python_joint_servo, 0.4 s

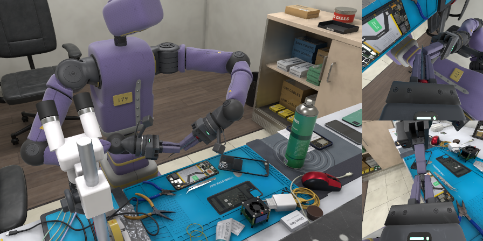R joints 40 44 -73 129 1 -16 -139, 306 63 99, 40 90 -15, 91 -41 1, 8. L joints 99 58 -106 105 -42 63 4, 318 89 108, -30 -70 -65, -25 -60 76, 8. Torso joints 257. Camera 967 -290 666, -74 41 -53, 49 87 1
right.servo_j([0.707, 0.766, -1.274, 2.251, 0.025, -0.287, -2.419])
right.gripper.move(0.008)
left.servo_j([1.734, 1.014, -1.845, 1.831, -0.729, 1.093, 0.076])
left.gripper.move(0.008)
torso.move(0.257)

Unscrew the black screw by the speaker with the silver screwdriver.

right.servo_j([0.704, 0.776, -1.272, 2.258, 0.025, -0.285, -2.417])
right.gripper.move(0.024)
left.servo_j([1.736, 1.016, -1.842, 1.830, -0.726, 1.098, 0.075])
left.gripper.move(0.000)
